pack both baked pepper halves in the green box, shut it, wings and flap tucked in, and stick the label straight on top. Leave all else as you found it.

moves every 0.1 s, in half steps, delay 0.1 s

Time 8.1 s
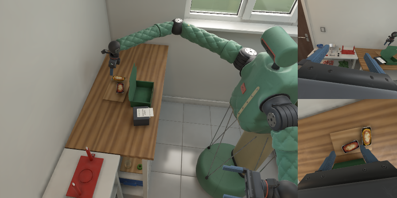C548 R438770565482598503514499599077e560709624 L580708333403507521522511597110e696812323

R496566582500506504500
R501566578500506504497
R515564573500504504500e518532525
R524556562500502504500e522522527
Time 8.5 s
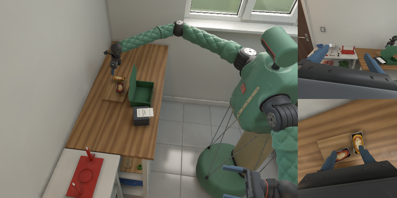C548 R437785583480598504519500598069e564717631 L580708334403507521522511597110e696812322

R529540548
R528528530500502502500
R517512511
hold
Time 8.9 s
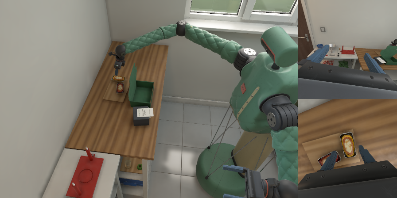C548 R442795593478597505520500598069e571720638 L580707334403507521522511597110e696812322

R502496500
hold
hold
hold
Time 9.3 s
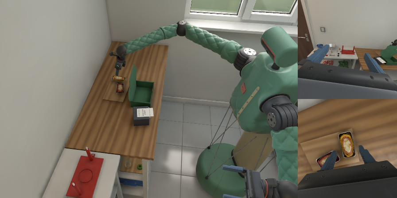C548 R443796593478597505520500598069e571720638 L580708334403507521522511597110e696812322

R504494502
R504494502
R504494500
hold
hold
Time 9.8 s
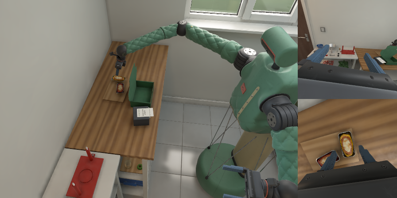C548 R443795593478597505520500598069e571720639 L580707334403507521522511597110e696812322

hold
R500512502
R500530500
R498550500
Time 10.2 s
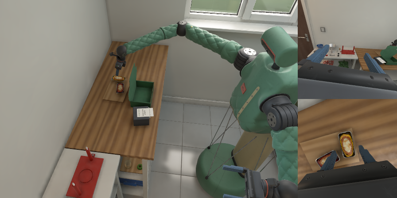C548 R443797593478597505520500598069e571721639 L580707334403507521522511597110e696812322

R494560500500498500497e480524477
R494562500
R496554500
R498544502
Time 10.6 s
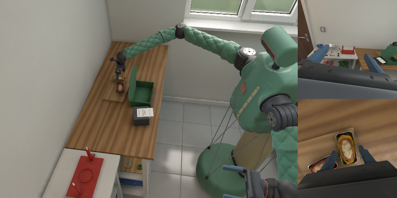C548 R442810593478597504519500598066e569725636 L580707334403507521522511597110e696812322

R498530502500500500497
R500516500
R502502500498500500497
hold
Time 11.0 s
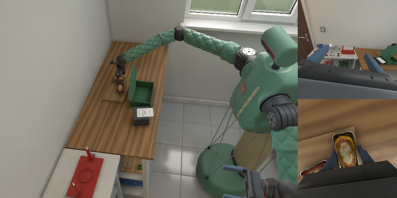C548 R441817593478598504519500598060e568729635 L580707334403507521522511597110e696812323

R502496500500500500497
hold
R502496500500500502497
R502496502
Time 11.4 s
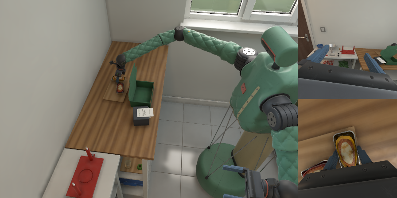C548 R441817593478598504519500598056e568729634 L580707334403507521522511597110e696812323

R502496502500500500500
R502496500500500500497
hold
hold
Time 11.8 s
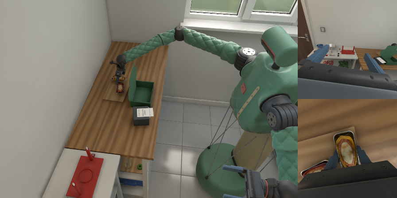C548 R441817593478597504519500598054e568729635 L580707334403507521522511597110e696812322

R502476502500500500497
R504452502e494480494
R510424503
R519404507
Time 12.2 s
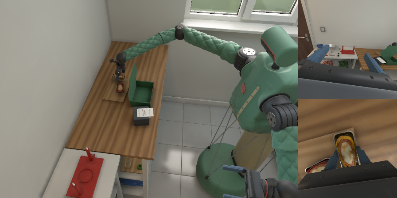C548 R441810593478597504519500598053e568727635 L580707334403507521522511597110e696812322

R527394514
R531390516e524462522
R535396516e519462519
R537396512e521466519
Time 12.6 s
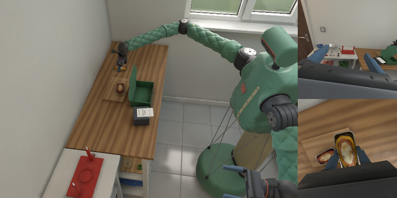C548 R447789596477597504519500598053e575719642 L580707334403507521522511597110e696812323

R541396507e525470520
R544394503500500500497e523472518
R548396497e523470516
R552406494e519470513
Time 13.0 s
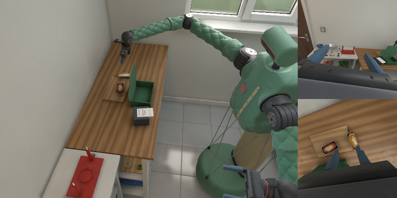C548 R455767597477597504519500598049e582711648 L580707334403507521522511597110e696812322

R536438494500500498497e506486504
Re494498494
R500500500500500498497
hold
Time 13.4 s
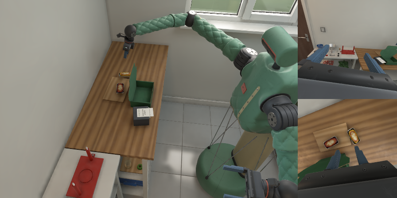C548 R461757596478597504519500598042e586708651 L580707334403507521522511597110e696812322

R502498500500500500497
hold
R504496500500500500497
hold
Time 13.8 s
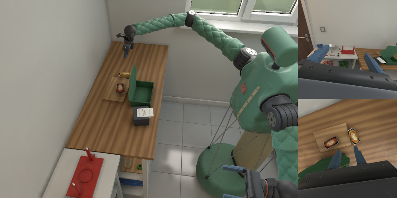C548 R461757596478597504519500598036e586707651 L580707334403507521522511597110e696812322

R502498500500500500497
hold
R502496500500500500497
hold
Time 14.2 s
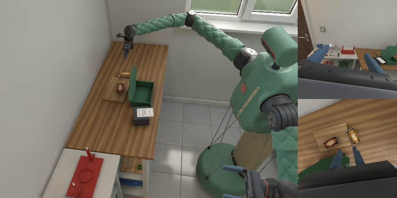C548 R461757596478598504519500598030e586707651 L580707334403507521522511597110e696812322

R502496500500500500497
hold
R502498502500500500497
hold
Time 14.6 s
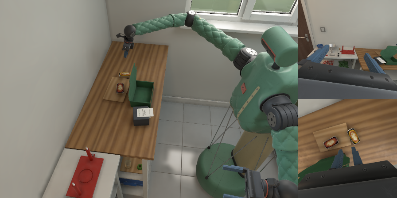C548 R460757596478598504519500598024e586707650 L580707334403507521522511597110e696812322

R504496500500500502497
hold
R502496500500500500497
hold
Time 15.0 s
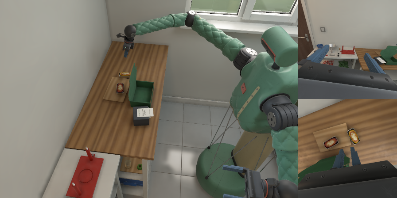C548 R461757596478597504519500598018e586707651 L580707334403507521522511597110e696812322

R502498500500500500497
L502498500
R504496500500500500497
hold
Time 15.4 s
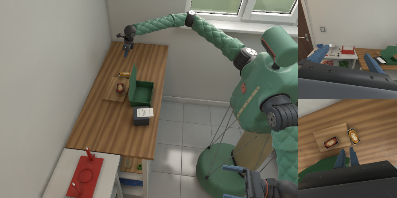C548 R461757596478597504519500598012e586707651 L580707334403507521522511597110e696812322

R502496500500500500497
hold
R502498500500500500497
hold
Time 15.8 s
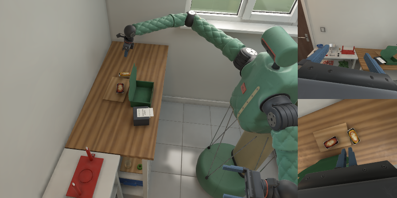C548 R461757596478598504519500598001e586707650 L580707334403507521522511597110e696812322

R502500504
R503510512500500502500
R501526520498498504522
R500544526496494506500
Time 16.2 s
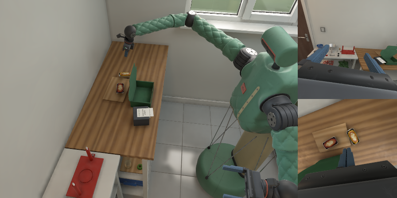C548 R461759598478597504519500598001e587708651 L580708334403507521522511597110e696812322

R498558530497490508540
R498568530495486512523
R498574526493484517522e525530520
R498580526491480519500e523532518
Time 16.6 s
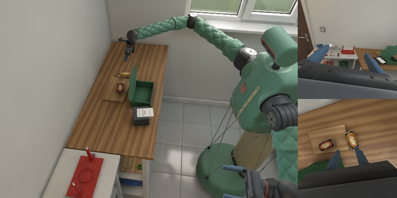C548 R460772604470596499511504599056e591714655 L580707334403507521522511597110e696812322

R498582524489478521504e527536520
R497580520491480521500e523538516
R497566514491482519500e515528511
R499550510493486515500
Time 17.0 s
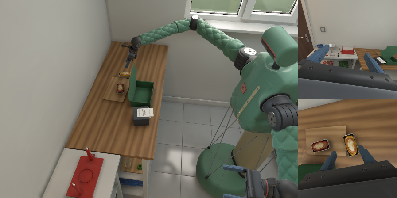C548 R459790608458590488494511599069e598721660 L580707334403507521522511597110e696812322

R501532508495490510500
R502512502
hold
hold
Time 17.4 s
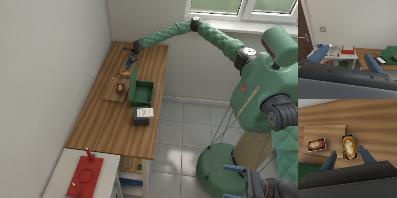C548 R458797610454587482488513598069e601724662 L580707334403507521522511597110e696812322

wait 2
R500512498
R496528496
R489548493
R485558491500500500497
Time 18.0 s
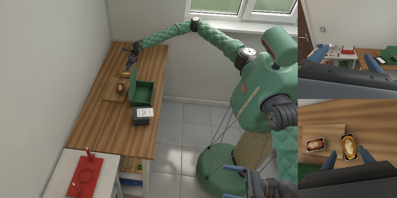C548 R458800610454587482488513598069e600725661 L580707334403507521522511597110e696812322

R487562493
R490552495e471514480
R492540495500500502497
R494526494
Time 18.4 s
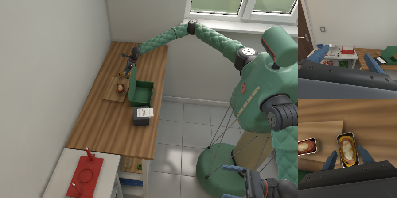C548 R455813608454587482488514598066e595729658 L579707334403507521522511597110e696812322

R498514498500500500497
hold
R502496500500500500497
hold
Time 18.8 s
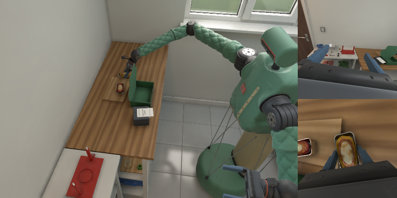C548 R453817608454587482488514598061e593730657 L580707334403507521522511597110e696812322

R502496500502500500497
hold
R502496498500500500497
hold
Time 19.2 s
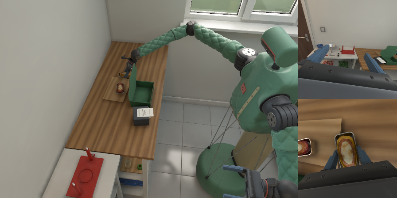C548 R453817608454587483488513598056e593730656 L580707334403507521522511597110e696812322

R502492500
R502474500500500500497
R508454501
R529438510502502500500
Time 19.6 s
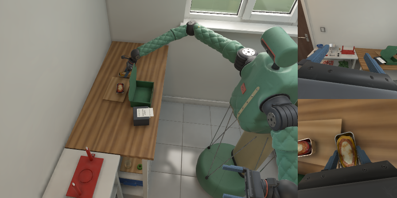C548 R453815608454587483488513598054e594730657 L580707334403507521522511597110e696812322

R554432522502504500500
R576436531502506500500e561476538
R593448534504508500500
R600454529506508500500
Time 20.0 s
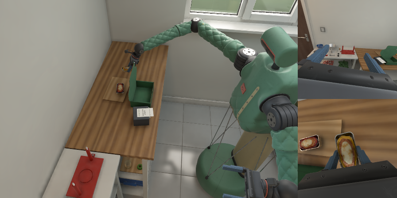C548 R463803612454587485490512599053e605726663 L580707334403507521522511597110e696812322

R604458519506508498500
R600458503504510498500
R599460485504510498500
R596464461506510498500
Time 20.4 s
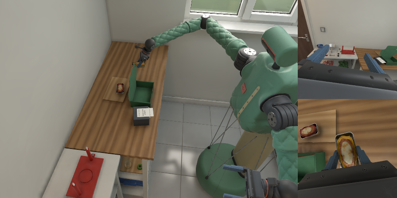C548 R484794616453588491497508600053e624724672 L580707334403507521522511597110e696812322

R584468440506510498500
R569474419506510498500
R552484406504508498500
R533494396504506498500e443492484
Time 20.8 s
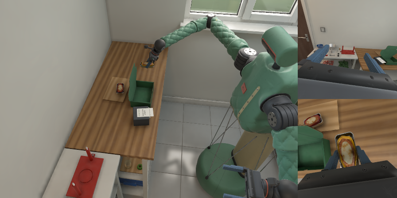C548 R502787604454589499505504600053e632724674 L580707334403507521522511597110e696812322

R519498390504506498500e424490475
R506502387e407492466
R498508390502504500500e405498458
R488508391e396496447
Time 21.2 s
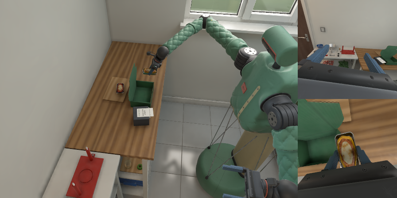C548 R506788582455589503509501600053e618722670 L579707334403507521522511597110e696812323

R481510393500502500500e394498443
R473514396e391500433
R469516400500500500500
R465518404500500500500
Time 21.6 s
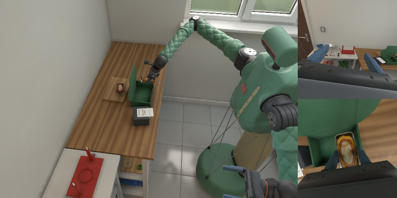C548 R501791559455589504511501599053e597722659 L579707334403507521522511597110e696812322

R464518410
R471514432500500500500e428504439
R481508453
R491502479
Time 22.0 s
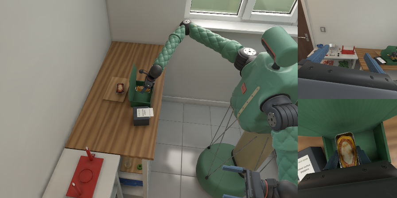C548 R493795540456590505512500599053e579723646 L579708333403507521522511597110e696812322

hold
hold
hold
hold
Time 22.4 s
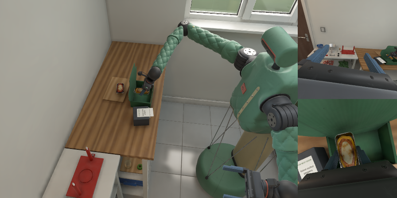C548 R492796537456590505512500599053e576723643 L580707333403507521522511597110e696812322

hold
R500498502
hold
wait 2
R500514502500502500500
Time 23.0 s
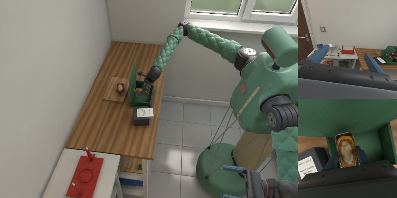C548 R492796537456590505511500599053e576723643 L580708333403507521522511597110e696812322

R498532502
R498554502
R496568502e485528483
R496566502e485526483
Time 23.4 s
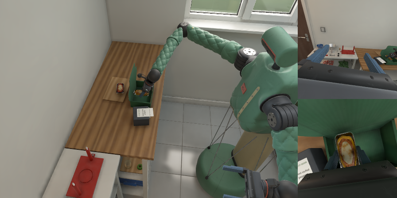C548 R491803537456590505512500599053e575726642 L580708333403507521522511597110e696812322

R498556502e487524485
R500542502
R500530502500500502519
R500514502
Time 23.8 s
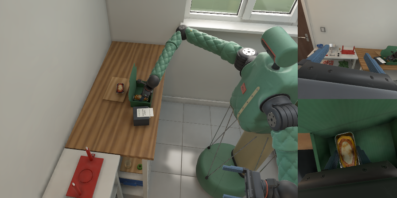C548 R490816537456590505512500599053e574731641 L580708333403507521522511597110e696812322

R502502502500500500500
hold
hold
hold
